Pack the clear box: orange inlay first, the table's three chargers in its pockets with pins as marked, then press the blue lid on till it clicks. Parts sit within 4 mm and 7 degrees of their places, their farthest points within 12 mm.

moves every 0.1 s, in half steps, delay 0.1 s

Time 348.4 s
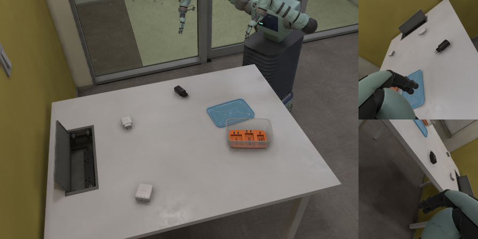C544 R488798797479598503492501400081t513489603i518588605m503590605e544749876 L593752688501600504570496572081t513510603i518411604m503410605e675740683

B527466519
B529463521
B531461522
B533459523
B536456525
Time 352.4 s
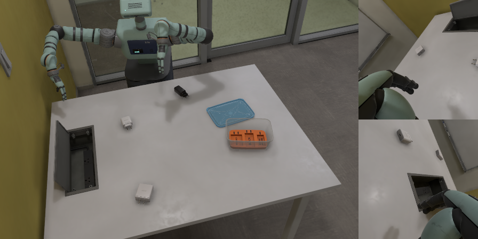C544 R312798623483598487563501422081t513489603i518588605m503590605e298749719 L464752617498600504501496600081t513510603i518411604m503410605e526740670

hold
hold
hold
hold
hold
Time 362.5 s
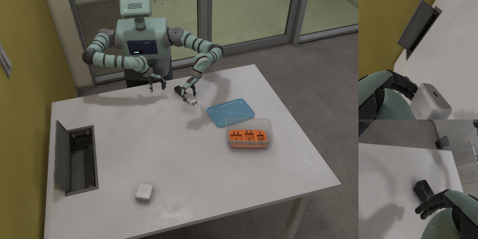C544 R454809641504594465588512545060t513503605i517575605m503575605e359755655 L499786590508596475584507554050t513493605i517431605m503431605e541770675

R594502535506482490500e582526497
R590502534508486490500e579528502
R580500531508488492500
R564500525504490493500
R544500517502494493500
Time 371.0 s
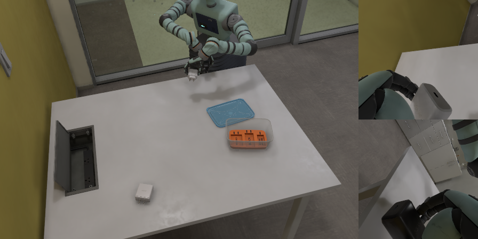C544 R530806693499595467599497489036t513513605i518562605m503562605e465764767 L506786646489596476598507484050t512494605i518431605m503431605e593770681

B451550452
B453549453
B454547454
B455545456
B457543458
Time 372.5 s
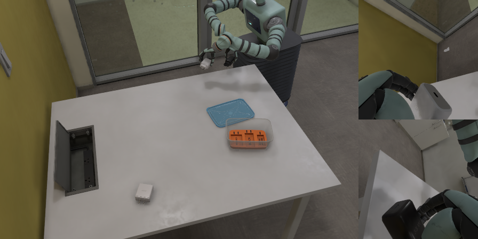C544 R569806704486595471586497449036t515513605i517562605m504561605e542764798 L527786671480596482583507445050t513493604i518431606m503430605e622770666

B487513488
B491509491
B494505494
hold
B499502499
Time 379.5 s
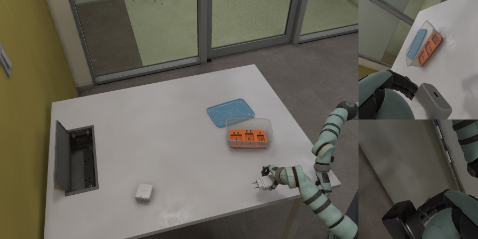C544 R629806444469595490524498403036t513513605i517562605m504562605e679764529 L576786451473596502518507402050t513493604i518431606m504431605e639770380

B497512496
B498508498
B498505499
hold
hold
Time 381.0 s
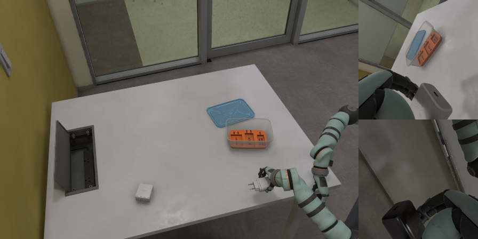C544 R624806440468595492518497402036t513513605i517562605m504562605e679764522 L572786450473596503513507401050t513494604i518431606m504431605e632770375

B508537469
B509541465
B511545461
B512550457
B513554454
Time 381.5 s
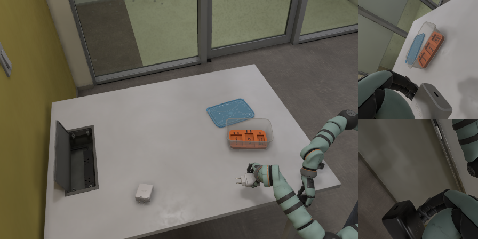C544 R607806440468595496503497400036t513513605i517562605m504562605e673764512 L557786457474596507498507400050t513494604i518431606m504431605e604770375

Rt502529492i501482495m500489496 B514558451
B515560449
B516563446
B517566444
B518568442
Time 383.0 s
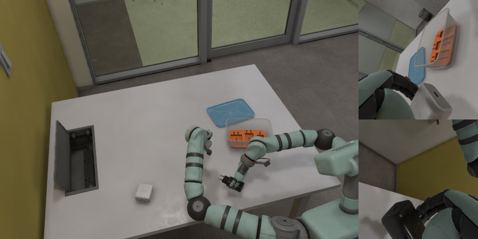C544 R541806468472595517442498418036t513513605i518562605m504562605e638764485 L512786512484596521438507422050t513494604i518431606m504431605e499770418

B514558450
B513554454
Rt503529492 B512550458
B511546461
B510542464
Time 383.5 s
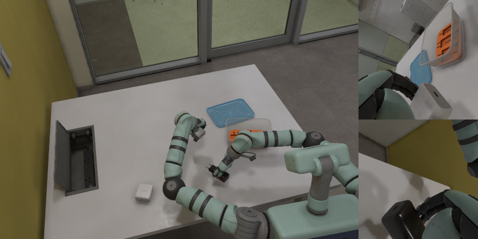C544 R529806480475595521430498429036t513513605i518562605m504562605e628764482 L507786528488596524427507432050t513494604i518431606m504431605e481770435

B509537469
B507531473
B506526478
B505521482
B503515487
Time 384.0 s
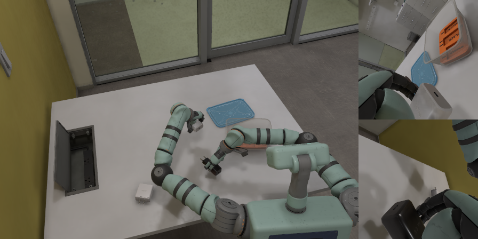C544 R522806490478595524423497436036t514513605i518562605m504562605e621764481 L505786540490596525420507441050t513494604i518431606m504431605e469770452

B502509492
hold
hold
hold
R512496489 L507494496503498503500
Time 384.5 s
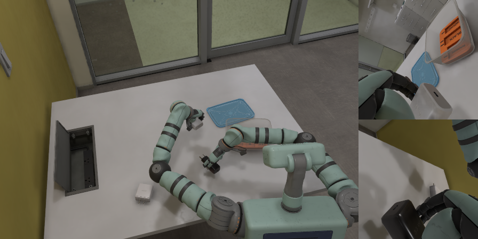C544 R521806492478595524422497438036t514513605i518562605m504562605e619764481 L506786542491596525419507442050t513494604i518431606m504431605e467770456

R519496478500498500500 L513492495508494506500
R533496469500496500500 L527486493513490511500
R549496456502496499500 L541484489518488514500
R562494446502494499500 L554482486525488516500
R569494439499492498500 L564486485529488517500
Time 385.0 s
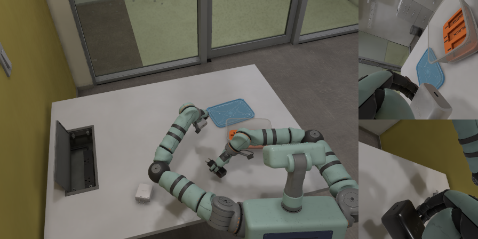C544 R530806484477594525423498436036t514513605i518562605m504562605e627762483 L512784541480591535423507437050t513494604i518431606m504431605e466769455

R563496442499494498500 L578494484534494510500
R553498451499494498500 L588506481534500504500
R540498465 L588520479528512497500
R527498476499498498500 L582528483520524491500
R513498486 L572528490508530492500
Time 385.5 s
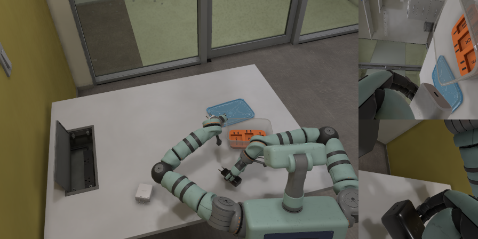C544 R544806472477594524426499432036t514513605i518562605m504562605e641759484 L534786538477577559422521442050t513494604i518431606m504431605e468774457

L561526496497534497500
L552522501490534503500
L545514505485534506500
R503496497 L541510506482532509500
L534508505482530511500
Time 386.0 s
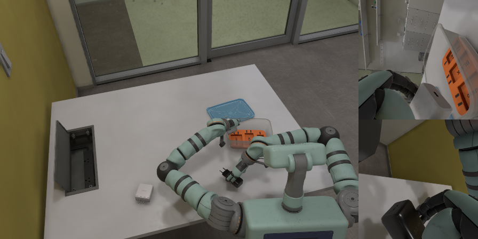C544 R545806471477594524426499432036t514513605i518562605m504562605e642759484 L549792538495581558407518467050t513494604i518431606m504431605e473778462

L531508506481530513500
L531508508481528513500
L529506509481528513500
L527506507481528515500
L523504508481524515500
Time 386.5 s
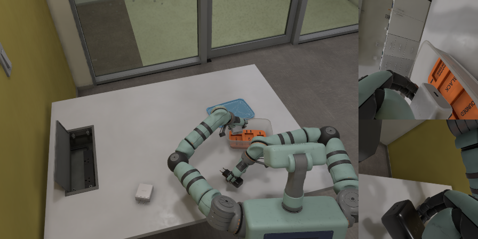C544 R545806471477595524426499432036t514513605i518562605m504562605e642759484 L558796541499591541400501495050t513494604i518431606m504431605e487774473

L520502507483520513500
L516500504488514509500
L511498501493510506500
hold
L501496498501500502500
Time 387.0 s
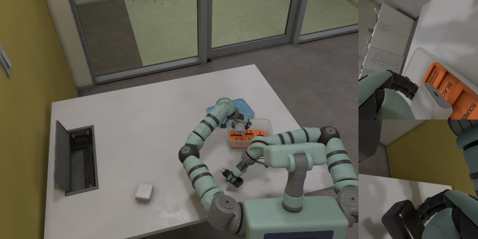C544 R545806471477594524426499432036t514513605i518562605m504562605e642759484 L561797542496595532401494508050t513494604i518431606m504431605e496772477

hold
hold
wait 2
R499496498
hold
Lm499508499
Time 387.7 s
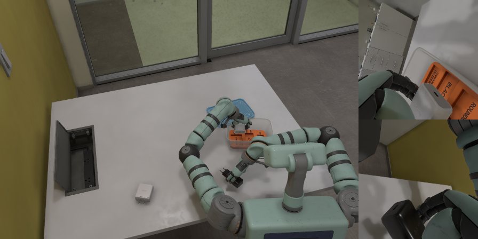C544 R544806471477594524426499432036t514513605i518562605m504562605e642759484 L561797542496595532401493508050t513494604i518431606m504431605e496772478

R501498498
hold
hold
L501512496502500499500
L499526496504500499500
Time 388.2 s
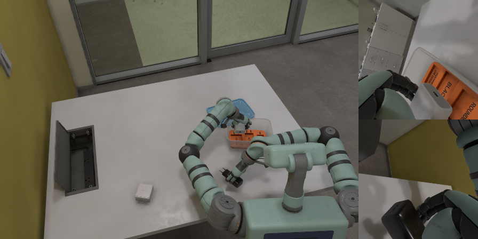C544 R544806471477594524426499432036t514513605i518562605m504562605e642759484 L561799542496594533401493507050t513494604i518431606m503431605e496772477

L496540499506500500500
L496550499508500500500
L495556497508502500500
L495554497508502500500
L497544497
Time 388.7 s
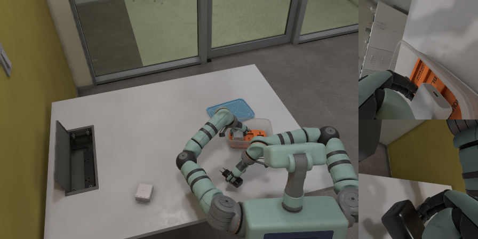C544 R544806471477594524426499432036t514513605i518562605m504562605e642759484 L560811543496592538401493508050t513494604i518431606m503431605e493780475

L499532496502500499500
L502520493
L502512491
L500506494496500501500
L501502498490500501500
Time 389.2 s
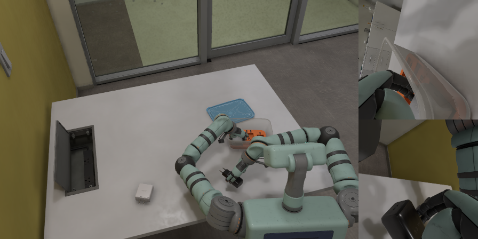C544 R544806471477594524426499432036t514513605i518562605m504562605e642759484 L559819542497592539401493508050t513494604i517431606m503431605e492786474

L502500499488500501500
L502500501490500501500
L502500501494500502500
hold
hold
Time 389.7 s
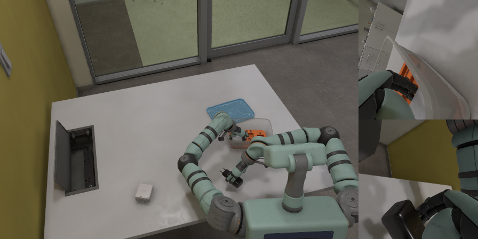C544 R544806471477594524427499432036t514513605i518562605m504562605e642759484 L559819542497595532401494508050t513494605i517431605m503431605e494785475

Lt500483499i500509499m501506499
Lt500494500i500503500m500502500
Lt500501500i500499500m500499500
Lt500501500i500498500
Lt500501500i500498500m500498500
Lt500501500i500497500m500497500
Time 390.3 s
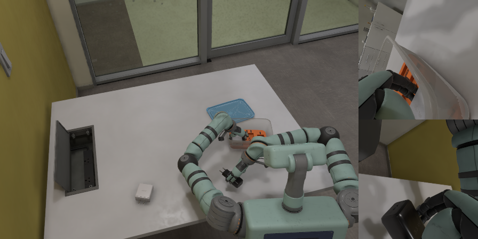C544 R544806471477594524426499432036t514513605i518562605m504562605e642759484 L559819542497595532401494508054t513496604i517430605m503430606e494785475

Lt500503500i500495500m500496500
L501500498i500494500
Li501494500
hold
Li501496500
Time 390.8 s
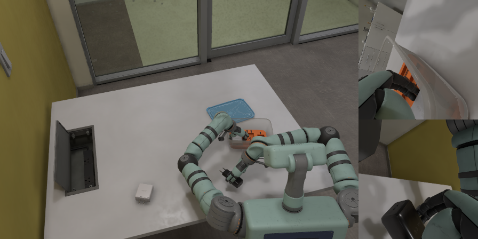C544 R544806471477594524426499432036t514513605i518562605m504562605e642759484 L559819542497595532401494508059t513498605i516427605m503426606e494785475

Li501496500
L502502499
hold
L503500497t501502499
L501490498i502498500
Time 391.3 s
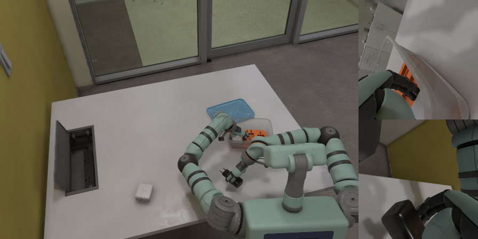C544 R544806471477594524426499432036t514513605i518562605m504562605e642759484 L559819542497595532401494508060t513498605i517425605m503426606e495785475

L502474499
L504450499t500501500i500501500
L505434497t499499501m500499500
L507428496t499498501
L508428498i500501500
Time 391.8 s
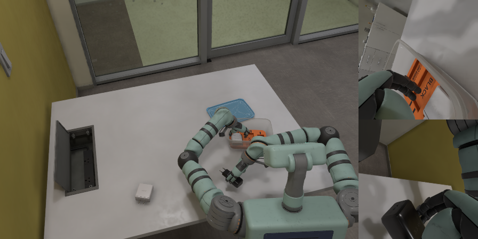C544 R544806471477594524426499432036t514513605i518562605m504562605e642759484 L560810542496595532401493508063t514500604i518424605m503426606e495780476

L506442500t499498500
L504460499
L501480498
L501492498
Ri498481495m501489496
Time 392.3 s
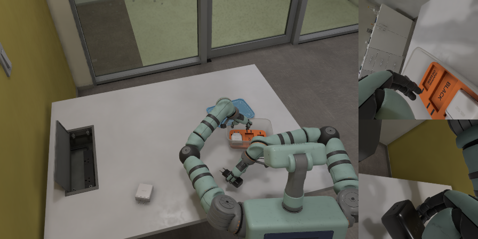C544 R544806471477594524426499432036t514513605i518562605m504562605e642759484 L561798542496595532401493508060t513497605i518424605m503425605e497773478

hold
L501494498t500503500i500497500m500496500
L501482498500498500500t500509500i500491500m500491500
R502496499 L499470496502496499500t500513499i500487499m500486500
R506492509500504500500 L494466493508488498500
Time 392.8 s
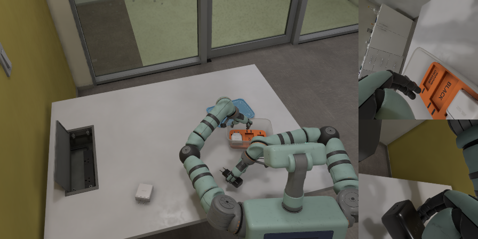C544 R544806471477594524426499432036t514513605i517561605m504561605e642759484 L561797543496595532401493508067t513500605i518420606m503421606e497772478

R511486520500508500500 L487468489514478498500
R518478539500514500500 L480474487516472498500
R527470555501520502500 L478478487517468495500
R533464570501524502500 L476478488519468495500
R537464579500526500500 L476478486521470494500
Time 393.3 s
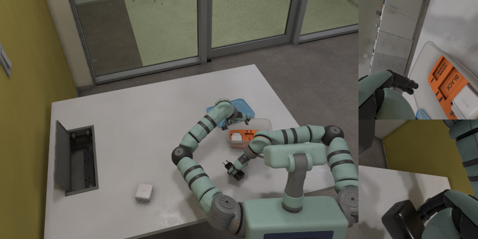C544 R548802480479594526420499440036t514513605i517561605m504561605e647757484 L556789541490590542401496486081t512510603i518411604m503410606e488769473

R539466585500528500500 L475478482526472495500
R539468585502530501500 L472478480526474495500
R541476586502532501500 L468478479528478495500
R542484588500532500500 L467480478531482494500
R540494589500530500500 L467480476533488493500e456510458
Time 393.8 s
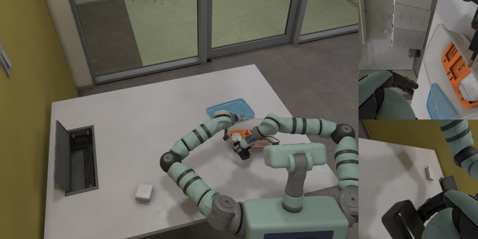C544 R559794504486594530407498464036t514513605i517561605m504561605e656754482 L548784537482579559408508461081t512510603i518411604m503410606e476768465

R540500589502530501500 L464480474536496495500e454512452
R540504589502532501500 L466484474536506497500
R539508587501530502500 L468490473535512499500
R535508578500528500500 L471492475531518500500
R532508566502524499500t501529492i500482495 L476494477528524503500
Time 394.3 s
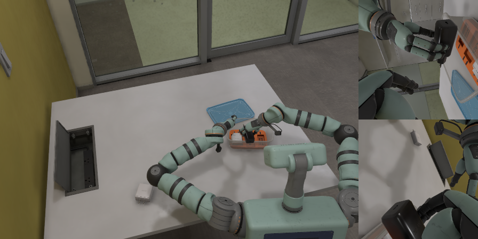C544 R570794529494594533400497492036t514513605i517561605m504561605e658755482 L539779531485556581409525466081t513510603i518411604m503410606e463772450

R523504548502518501500 L478496479526528504500
R516502529501512502500 L480498480524528504500
R508500514 L483498482522530505500
R502498501502502499500 L485500481520532505500
L482502480518534506500
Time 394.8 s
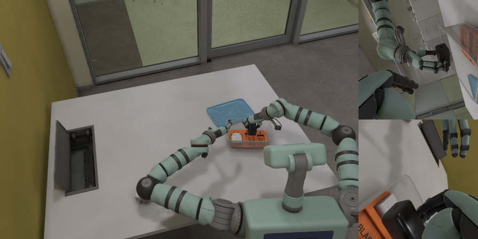C544 R575796541499594533400496507036t514513605i517561605m504561605e657757482 L533778526506535593404526497081t513510603i518411604m503410606e454769435

L477502477517534508500
L473502474511534510500
L472506470505534511500
L469512469500536515500
L467514469494534518500
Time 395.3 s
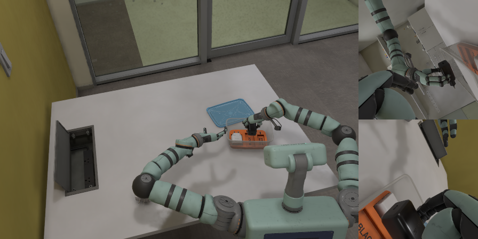C544 R575796541499594534400496507036t514513605i517561605m504561605e657757482 L526780519536525590407515533081t513510603i518411604m503410606e454753426

L465516468489530520500
L465516468483528521500
Rt500529492m500490497 L467516469479524524500
L467518469476520525500
L468518471473518524500
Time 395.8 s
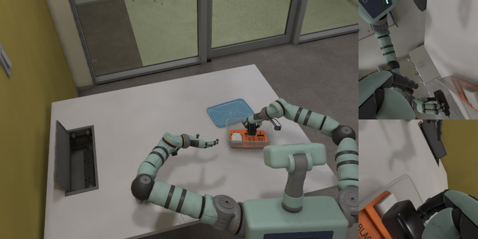C544 R575796541499594534400496507036t513513605i517562605m504562605e657757482 L515786510551544573417504556081t513510603i518411604m503410606e454751424

L470516473473516524500
L473516474472512526500
L474516474472510526500
L474516474471508524500
L475516476471508524500
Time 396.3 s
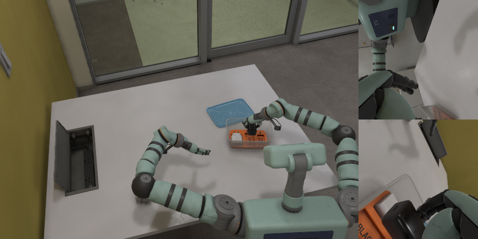C544 R575797541499594534400496507036t513513605i517562605m504562605e657757482 L507792503547569554423502564081t513510603i518411604m503410606e454750426

L478516479473506524500
L481514482476504521500
L488508485483502515500
L493504489488502511500
L498500494
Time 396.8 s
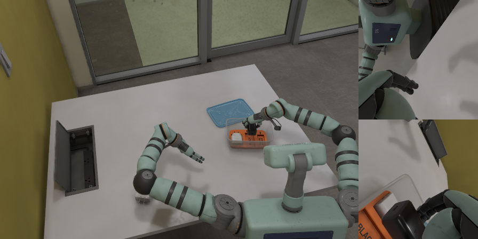C544 R575797541499594534400496507036t513513605i517562605m504562605e657757482 L500797498534587534426503567081t513510603i518411604m503410606e455750429

L501498498499500502500
hold
hold
R501510498
R504526499502500499500
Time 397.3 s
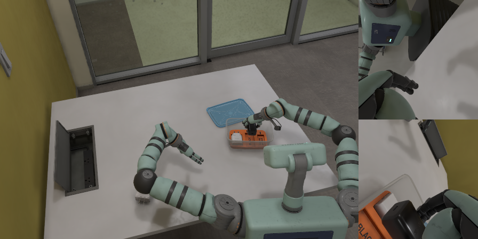C544 R575797541499594534400496507036t513513605i517562605m504562605e657757482 L499798497532589532426503568081t513510603i518411604m503410606e456751430

R504542499503498497500
R501552498505498497500
R501556498506500498500
R503552497506500498500
R503542497
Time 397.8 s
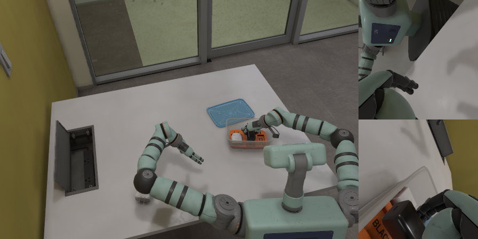C544 R575811542501593537400498506036t513513605i517562605m504562605e657763483 L500798497532589532426503568081t513510603i518411604m503410606e456751430

R503530495
R502520491t503529492
R501510489498500501500
R502506493494500502500
R502504499490500501500
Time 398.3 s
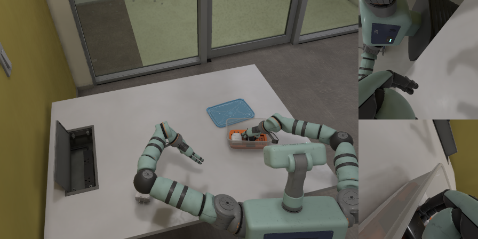C544 R576818541501593536400498506036t513513605i517562605m504562605e658767483 L500797497532589532426503568081t513510603i518411604m503410606e456751430

R501504502488500501500
R501504502490500503500
R502500499496500501500
R503498497
hold
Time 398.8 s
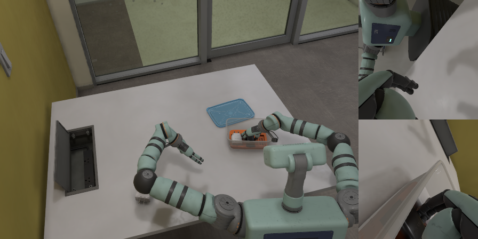C544 R575819541500595530400498506036t513513605i517562605m504562605e656769484 L500797497532589532426503568081t513510603i518411604m503410606e456751430

hold
Rt501515497i500491498m500494498
Rt501500500i500499500m500499500
Rt500499500i500501500m500501500
Rt500499500i500502500m500502500
Rt500499500i500502500m500502500
Rt500498500i500502500m500503500
Rt500496500i500506500m500506500
Rt500498500i500505500m500504500
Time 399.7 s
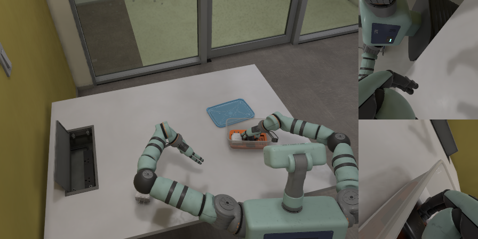C544 R575820541500595530400498506043t513510605i517565606m504566605e656769484 L500798497532589532426503568081t513510603i518411604m503410606e456751430

Rt499500500
hold
Rm499501500
R504496499i501500500
R506496498
R505498497
R503490497
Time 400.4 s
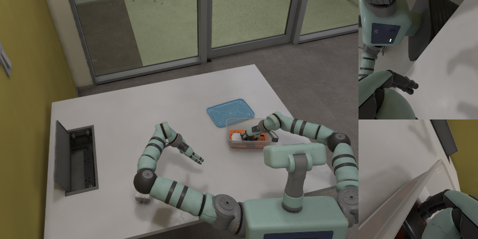C544 R576819542500595530400498506048t513509605i518569606m503569605e656769484 L500798497532589532426503568081t513510603i518411604m503410606e456751430

R503478497
R501462498
R501444498
R501432498
R499426498
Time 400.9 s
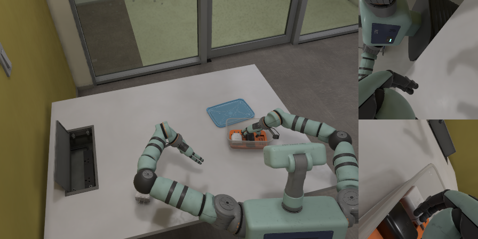C544 R576812542500595530400498506048t513509605i518569606m503570605e656765483 L500798497532589532426503568081t513510603i518411604m503410606e456751430

R500434500
R502452499
R503472497
hold
R501496498
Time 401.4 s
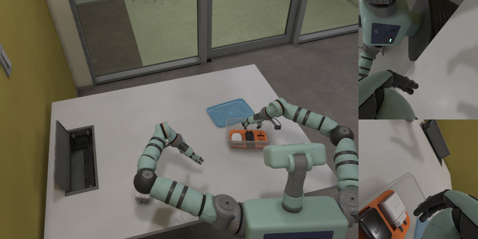C544 R576798542500595530400498506048t513509605i518569606m503570605e656758483 L499798497532589532426503568081t513510603i518411604m503410606e456751430

hold
hold
R503490497 L501490498
R503474495502500499500e492480494 L503474495502500499500e499496502
R503454495e486462487 L502456493e498486501
R502442493e481456484 L500446494e501476502
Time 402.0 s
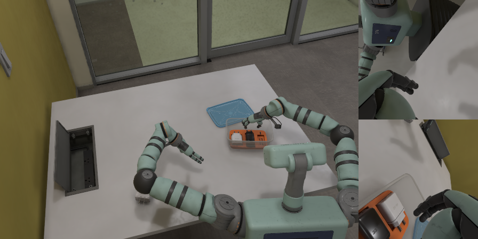C544 R576796542500595530400498506048t513509605i518569606m503570605e655756482 L500795497532589532426502568081t513510603i518411604m503410606e455750430

R502446491e480460487 L503446495e504476507
R501456498e480466489 L504456499e504480507
R502468501e481474490 L502468501e504482507
R502470501e483474490 L502470501e503482505
R502468499e482472488 L502468499e503482505
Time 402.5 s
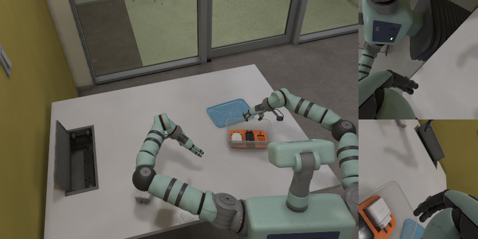C544 R576782541500595530400498506048t513509605i518569606m503570605e651742478 L500782497533589532426502568081t513510603i518411604m503410606e456742429

R501472498e480472489 L501468498e506482507
R503480497500500500500e479478489 L501478498e506486509
R501496498e484494494 L504494499498500501500e505502511
R502502499
hold
